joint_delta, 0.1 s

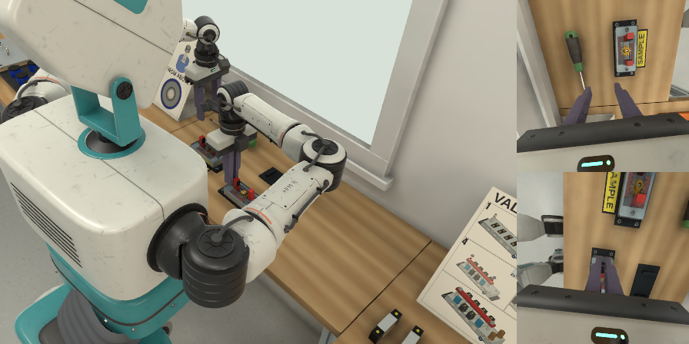R joints 86 -1 -91 79 -93 89 -4, 432 74 49, 0 0 -100, 99 -12 -1, 8. L joints 104 39 -111 71 -76 82 116, 567 294 94, 0 0 -100, -100 4 0, 52. Torso joints 311. Base. Camera -213 -504 844, 60 45 -66, 64 -77 6

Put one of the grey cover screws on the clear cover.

R497500498499498497499492 B500500500
